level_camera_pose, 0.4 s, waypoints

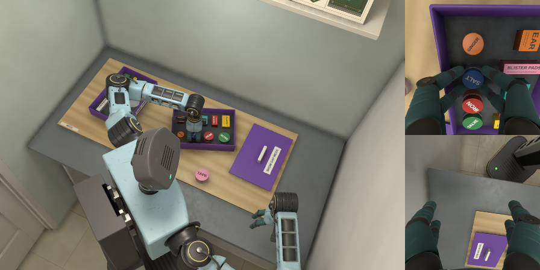R 288 1356 444, 0 100 0, -96 0 27, 112, tips 19 -66 131, 19 66 131, -19 66 131, -19 -66 131. L 14 1494 895, 0 100 0, 4 0 100, 26, tips 19 21 130, 19 -21 131, -19 -21 131, -19 21 131. Base. Camera 1555, 3 86 51, 100 -3 0
R572839361500600500404500527112t500500500i500500500m500500500r500500500 L504873474500600500504500600026t500500500i500500500m500500500r500500500 B500500500

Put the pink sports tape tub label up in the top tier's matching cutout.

L507865458500600500513500599043t500513501i500487500m500487500r500513500
